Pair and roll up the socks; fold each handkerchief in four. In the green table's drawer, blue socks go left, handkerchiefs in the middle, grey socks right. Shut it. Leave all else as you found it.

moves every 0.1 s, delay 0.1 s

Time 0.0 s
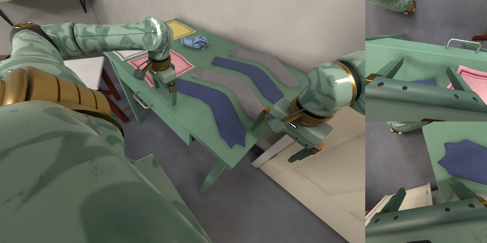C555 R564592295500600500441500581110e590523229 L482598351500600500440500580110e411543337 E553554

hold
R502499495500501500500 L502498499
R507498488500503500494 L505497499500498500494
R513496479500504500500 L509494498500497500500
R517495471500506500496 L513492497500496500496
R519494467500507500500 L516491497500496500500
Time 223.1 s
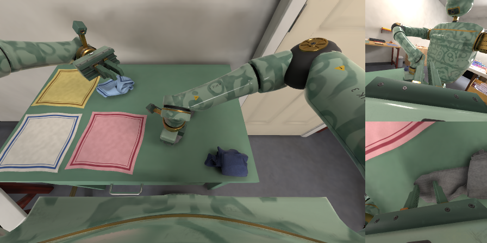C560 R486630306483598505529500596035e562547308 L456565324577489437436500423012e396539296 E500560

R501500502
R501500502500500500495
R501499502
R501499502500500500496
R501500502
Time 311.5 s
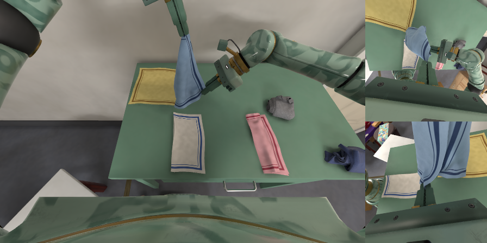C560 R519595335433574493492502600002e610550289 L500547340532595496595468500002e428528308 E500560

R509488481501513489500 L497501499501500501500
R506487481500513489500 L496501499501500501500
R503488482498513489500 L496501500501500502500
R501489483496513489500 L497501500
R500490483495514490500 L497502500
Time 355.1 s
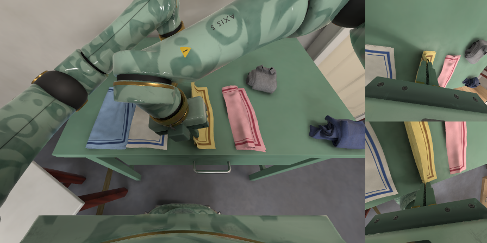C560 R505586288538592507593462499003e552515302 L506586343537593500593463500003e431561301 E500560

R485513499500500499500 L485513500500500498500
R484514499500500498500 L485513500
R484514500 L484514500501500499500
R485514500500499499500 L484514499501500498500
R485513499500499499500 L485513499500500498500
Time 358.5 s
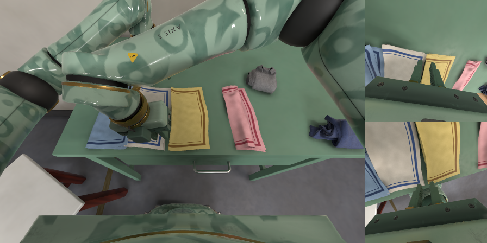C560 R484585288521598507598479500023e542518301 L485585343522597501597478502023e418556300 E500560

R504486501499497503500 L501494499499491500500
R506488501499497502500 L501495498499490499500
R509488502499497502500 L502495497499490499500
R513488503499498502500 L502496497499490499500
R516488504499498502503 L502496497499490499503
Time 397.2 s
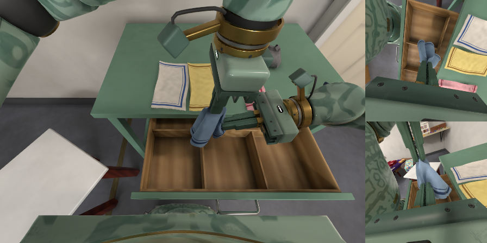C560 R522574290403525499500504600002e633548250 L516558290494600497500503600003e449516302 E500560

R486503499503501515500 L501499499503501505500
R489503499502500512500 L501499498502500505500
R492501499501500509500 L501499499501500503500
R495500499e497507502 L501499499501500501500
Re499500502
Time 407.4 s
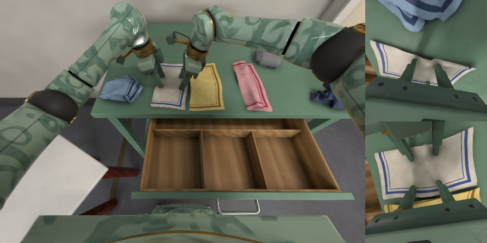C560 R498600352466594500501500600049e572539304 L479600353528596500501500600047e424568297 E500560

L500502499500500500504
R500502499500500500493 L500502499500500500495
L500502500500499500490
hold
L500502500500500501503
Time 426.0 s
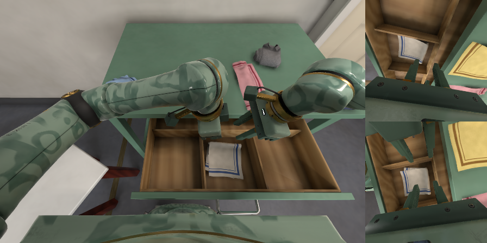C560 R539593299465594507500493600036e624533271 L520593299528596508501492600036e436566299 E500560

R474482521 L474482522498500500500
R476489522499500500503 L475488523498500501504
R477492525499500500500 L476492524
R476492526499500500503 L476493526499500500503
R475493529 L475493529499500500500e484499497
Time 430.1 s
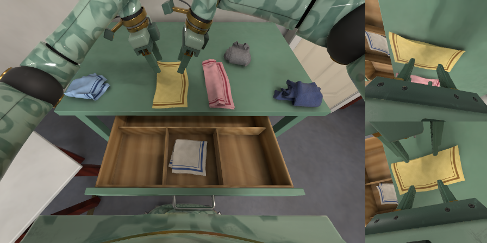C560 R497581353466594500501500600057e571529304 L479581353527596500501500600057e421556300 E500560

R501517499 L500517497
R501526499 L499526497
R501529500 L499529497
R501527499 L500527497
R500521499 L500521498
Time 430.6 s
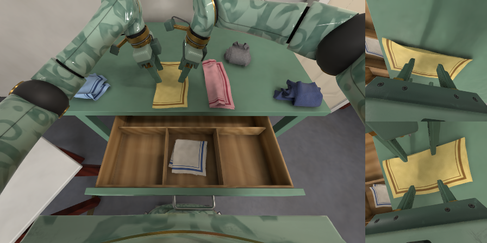C560 R498594353466594500500500600057e571536304 L479594352527596500501500600057e421564297 E500560

R500517499 L500516498
R500514499 L500513499
R500509499 L500509499
R500504500 L500505499
hold
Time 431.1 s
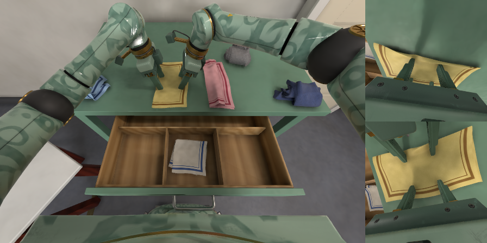C560 R498600353466594500501500600057e570540304 L479600352528596500501500600057e421568296 E500560

hold
R500502499500500500490 L500502500500500500490
R500502499500500500490 L500502500500500500490
R500502500500500500490
hold
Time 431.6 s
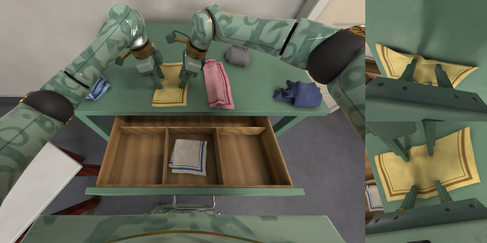C560 R498600353465594500501500600047e570540305 L479600352528596500501500600047e421568296 E500560

R500502500500500500503
R500502500500500499490 L499502500499500500490
R500502500500500499490 L499502500499500500490
hold
L500502499500500500503
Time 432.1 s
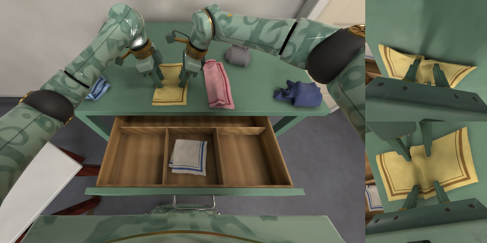C560 R498600353466594501501500600039e570540305 L479600352528596500501500600037e421568296 E500560

R500502499500500500490 L500502499500500500492
R500502499500500500490 L500502500500500501490
hold
R501502500499500500503
R500502500499500500490 L500502499500500500490
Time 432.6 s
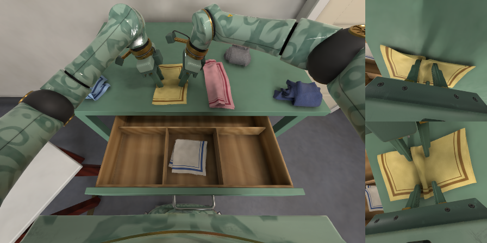C560 R498600353465594500501500600033e570540305 L479600352527596500501500600030e421568296 E500560

R500502499500500500490 L500502500500500500490
hold
L499502500499500500503
hold
R500502500500500499490 L500502500500500500490
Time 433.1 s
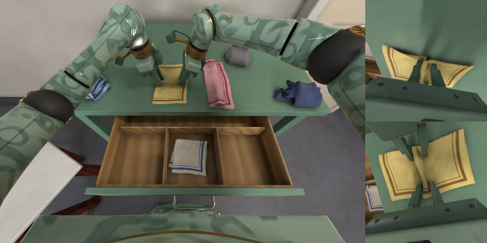C560 R498600353465594500501500600022e571540304 L479600352528596499501500600023e421568296 E500560

R500502500500500499490 L500502500500500500490
hold
hold
R501502500500500500494 L499502499500500500493
R501502500500500500494 L499502499500500500493
L499502500
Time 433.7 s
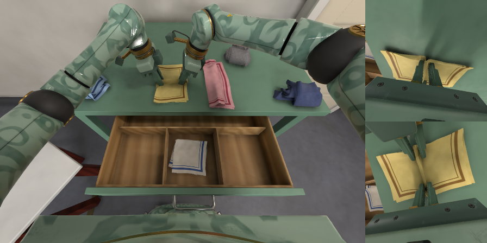C560 R498600353466594501501500600006e570540304 L479600352528596500501500600005e421568296 E500560

hold
hold
R501502500500500500490
hold
hold
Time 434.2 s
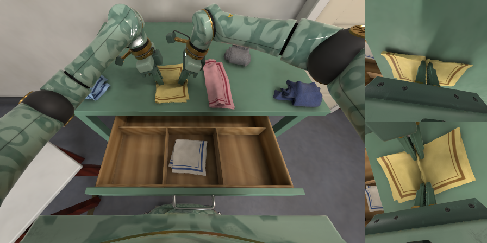C560 R498600353465594501501499600004e571540304 L479600352528596500501500600005e421568296 E500560

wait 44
R501499500 L499498500
R501494500 L499493500
R501487500 L499486500500500501495
R500481499 L500481500
R500480499 L500479500
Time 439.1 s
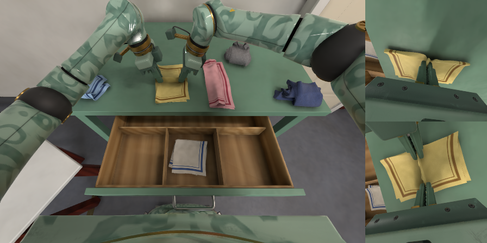C560 R498595353465594501501500600004e571537304 L479595352528596500501500600003e421565297 E500560

R500480499 L500481500
R500484499 L500484500
R500488499 L500488500
R500494499 L500494499
L500498499e502502500
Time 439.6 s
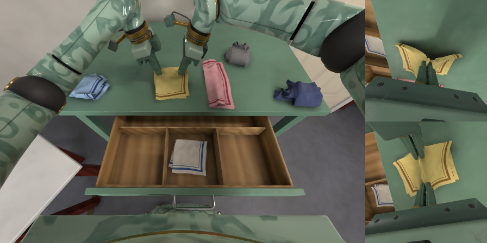C560 R498588352465594501501500600004e571533304 L479588352527596500501500600003e420560299 E500560

hold
hold
hold
R500495499 L500496499
R500491499 L500491500
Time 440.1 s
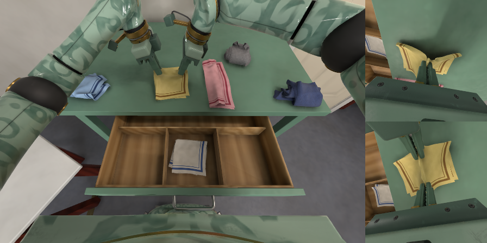C560 R498587352465594501501500600004e572533304 L479587352528596500501500600003e421560299 E500560

R500487499 L500486500
R500484499 L500484500
R500485499 L500486499
R500489500 L500489499
R500494500 L501494499
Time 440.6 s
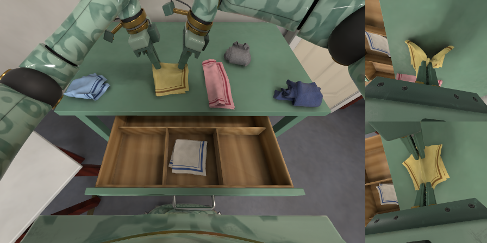C560 R498581352465594501501500600004e571529304 L479581352527596500501500600003e420556300 E500560

hold
L500499500
R500500499
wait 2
L501499499
R501500499
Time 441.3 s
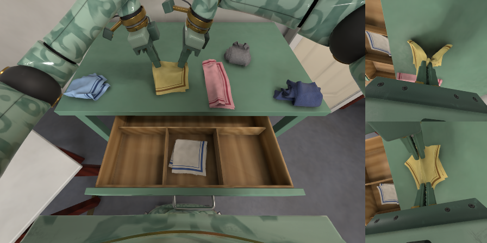C560 R498580352465594501501500600004e571529304 L479580352527596500501500600003e421555300 E500560

hold
R500499499 L500499499
hold
R500499499
hold
R501496497499500499500 L501496497
R502487493 L502487494499500500500
R504479488498500500500 L504479489498500500500
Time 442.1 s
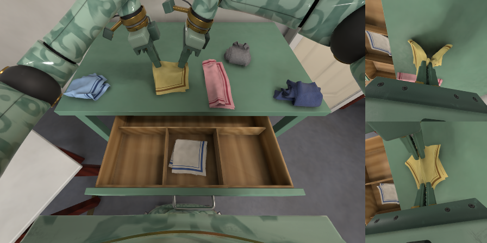C560 R498579351466594500501501600004e572527304 L479579351527596500501500600003e420554301 E500560

R508475481497500500500 L507475482497500500500
R510479474496500500500 L510479475496500500500
R511487469495500500500 L512487470495500500500
R513495465494499500500 L513494465494501500500
R515498461493499500500 L514498461493501500500e496500499
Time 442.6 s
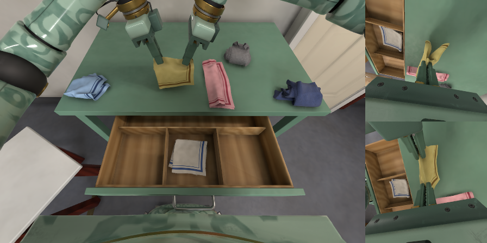C560 R503570339466594495501506600004e583523301 L484569340527596494500506600003e417547301 E500560

R515498458493500500500 L515498459493500500500
R515498459493500500500 L515498459493500500500
R514500460492500500500 L514500459492500499500
R513504461491500500500 L514504461491500499500
R513510461490500500500 L513509462489501500500
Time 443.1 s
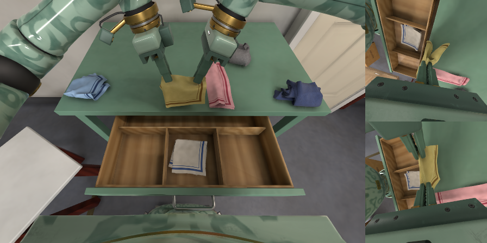C560 R510570318465592483501518598004e596525296 L492570318528595483500518598003e416547301 E500560

R513515461489499500500 L512514462489501500500e504514498
R510518463489499500500 L510518463490500500500e503520497
R507520464491500500500 L507520464491500500500
R504521465492500500500 L505520466492500500500
R502522466493500500500 L503522466493500500500
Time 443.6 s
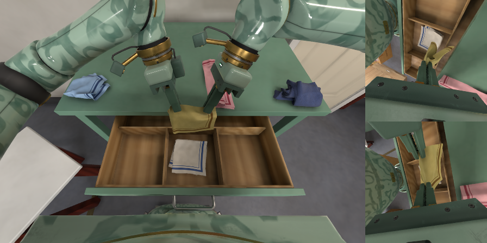C560 R516579299465588468501534594004e604533292 L497578299527590466500535594003e416556299 E500560

R502523467494500500500 L502523466494500500500
R501522467494500500500 L501523468494500499500
R501522466495500500500 L500522467495500500500e497526488
R500520466496500500500 L500520466496500500500
R500519465 L500519465
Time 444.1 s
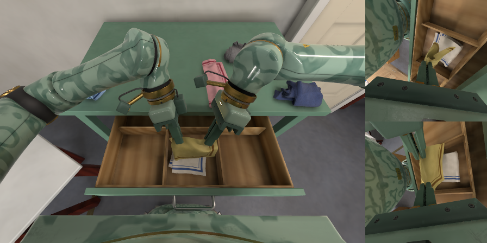C560 R516591281465585459501544590003e607542289 L498591281527586458500544590003e415568293 E500560

R500517465498500501500 L500518465498501500500
R500515468498500501500 L500515468498500500500
R500511474498500500500 L500511474498500500500
R500506483 L499507483e500512492
R500503492 L499503492e500507495
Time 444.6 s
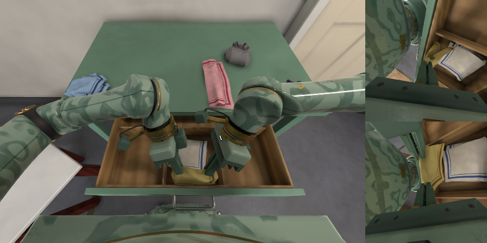C560 R516600265465583457501547588003e608549288 L498600266527585455501547588003e414577288 E500560

hold
hold
hold
hold
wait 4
R500501497498500500500 L500501497498500500500
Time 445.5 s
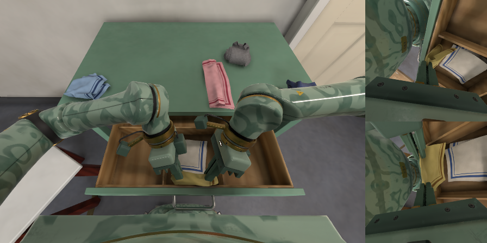C560 R516600265465583456501547588003e608549287 L497600265527585455501547588003e414577288 E500560

R500502494496500500500 L500503495496500500500
R500504491494500500500 L500504491494500500500
R500505489493500500500 L500505489493500500500
R500505490493500500500 L500504490494500500500
R500503493495500500500 L500503493495500500500
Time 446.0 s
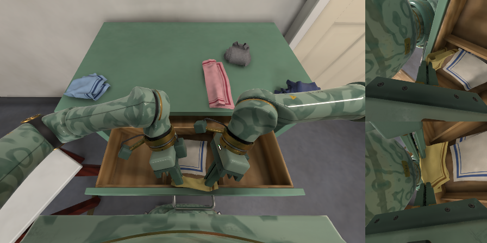C560 R516602261465579449501554584003e607552287 L498602261527581447501555584003e413579286 E500560

R500501496
R500500498499500500500
L500500499
R500500500
hold
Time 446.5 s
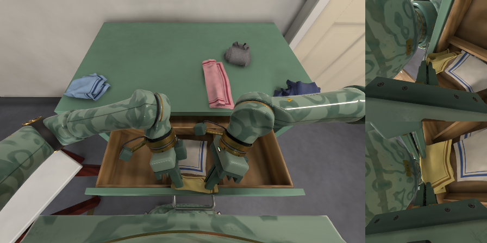C560 R516603260465577446501558582003e607553286 L498603260527579445501557582003e413581285 E500560

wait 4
R500502500 L500503500
R500505501 L500505502
R500505505501500500500 L500505505
R500503509502500500500 L500503509502500500500
R500500514503500500500 L500500514503500500500
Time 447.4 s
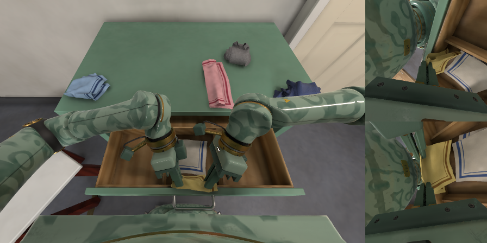C560 R516605261465577447501557582003e607554286 L498605261527579445501557582003e413581285 E500560

R500499519504500500500e499490504 L500498519504500500500
R500500521506500500500 L500500521506500500500
R500502521508500500500 L500502522509500500500e501498502
R500506521510500500500 L500506521510500500500
R500511520510500500500 L500511519510499500500
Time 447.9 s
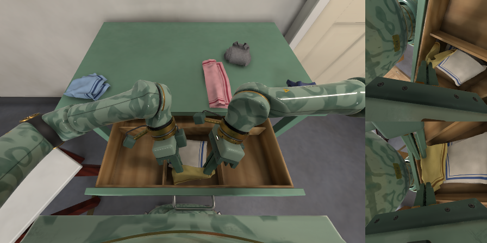C560 R516605270465582454501549587003e607550288 L498605271527584453501549587003e414579286 E500560

R500516519510500500500 L500517518510499500500
R500520517510500500500 L500520517510500500500
R500521517510500500500 L500521517510500500500
R499521518511500500500 L500521518511500500500
R499520518511500500500 L500520518511500500500
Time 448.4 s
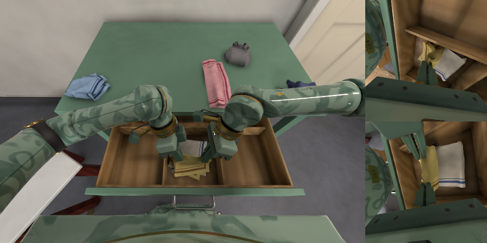C560 R516616282465589471500531595003e605552288 L498615282527592470501531595003e414584283 E500560

R500518518511500500500 L500519518511500500500e502514489
R501516518512500500500 L500516519512500500500
R500514518512500500500 L500514518512499500500
R500510515510501500500 L500510514511499500500
R500506510508501500500 L500506510508500500500
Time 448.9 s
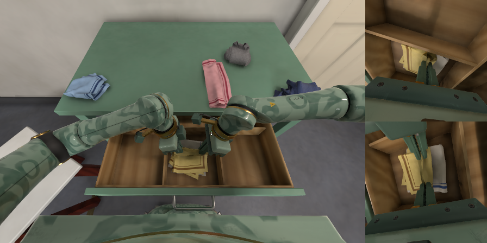C560 R516625292466593490500511599003e605554288 L498625292527596489501511599003e414589278 E500560

R500502505 L500502506
hold
L500499500501500500500
hold
L500500499
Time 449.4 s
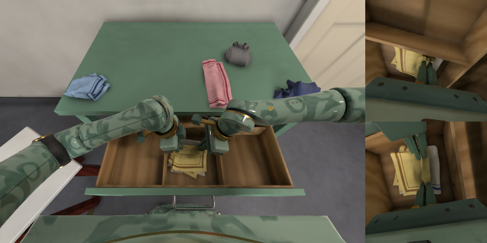C560 R516626294466594495501506600003e605554288 L498626294527596494501506600003e415590278 E500560

R500499499 L500499498
R500495495499500500500 L500495495499500500500
R500490491498500500500 L500490491497500500500
R500482487496500500500 L500483487495500500500
R500476486494499500500 L500476486494500500500
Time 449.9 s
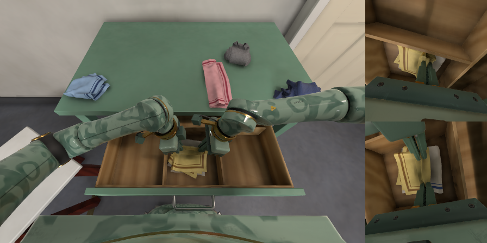C560 R516624292466594494501507600003e605553288 L498624292527596493501507600003e414589279 E500560

R500472491 L500471491
R500469498 L500468497e501481516
R500464502500500500500 L500464502e502477518
R500461504501500500500 L500461504501501500500e502473520
R500462506502500500500 L500460506502501500500
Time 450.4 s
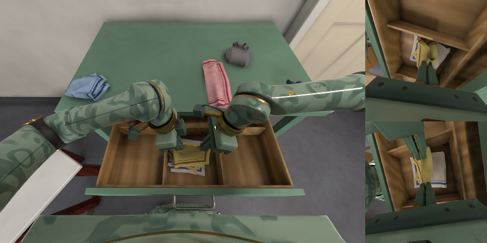C560 R516606289465593489501512599003e607543289 L498606289527595488500512599003e414576289 E500560

R500462509503500499500 L500460508503500500500
R499462514504500499500 L499461514503500500500
R497461519505500500500 L497461519504500500500
R496462524505500500500e495474503 L496462525505500500500e499471511
R495466528505500500500 L495465528505500500500e500476508
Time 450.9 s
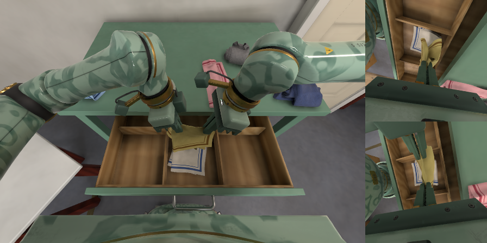C560 R515585296465594495501505600003e606530290 L497585297527596494501506600003e414558298 E500560

R495472531505500500500 L495471530505500500500
R495477532505500500500 L495477532505500500500
R494482535505500500500 L494483535506500500500
R493485539505500500500 L493485539506500500500
R493488541506500500500 L493488541506500500500e504498502
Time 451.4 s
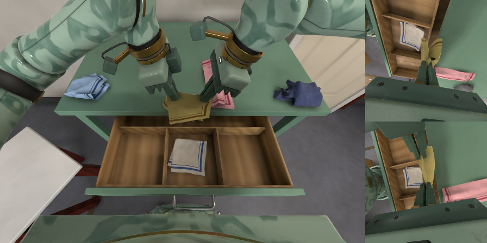C560 R512571314466594503500497600003e600523293 L494571314527596503501497600003e414550300 E500560

R494491542506500500500 L494491541506500500500e507501502
R495495541506501500500 L495495541506499500500e508504502
R495499541507501500500 L495499541507499500500e510506502
R496503542508500500500 L496503542508500500500e512510501
R497505541508500500500 L497506541508500500500e514513500
